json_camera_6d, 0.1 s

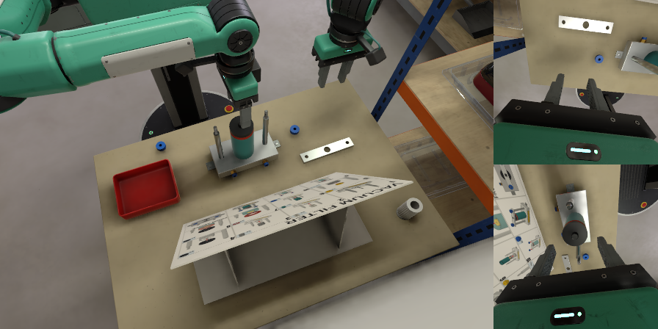R -18 -123 662, 2 46 89, -36 -83 44, 74. L 202 -203 725, 3 46 89, -96 26 -10, 40. Base. Camera 745, -3 -45 -89
{"right": {"position": [-0.018, -0.123, 0.662], "rotation": [-0.933, 0.328, -0.145, -0.358, -0.826, 0.436], "gripper": 0.074}, "left": {"position": [0.202, -0.203, 0.725], "rotation": [0.277, 0.847, -0.454, -0.960, 0.260, -0.102], "gripper": 0.040}, "base": [0.000, 0.000, 0.000]}

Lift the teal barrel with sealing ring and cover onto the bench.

{"right": {"position": [-0.015, -0.120, 0.667], "rotation": [-0.938, 0.319, -0.137, -0.346, -0.827, 0.443], "gripper": 0.074}, "left": {"position": [0.199, -0.224, 0.713], "rotation": [0.046, 0.885, -0.464, -0.998, 0.055, 0.006], "gripper": 0.040}, "base": [0.000, 0.000, 0.000]}
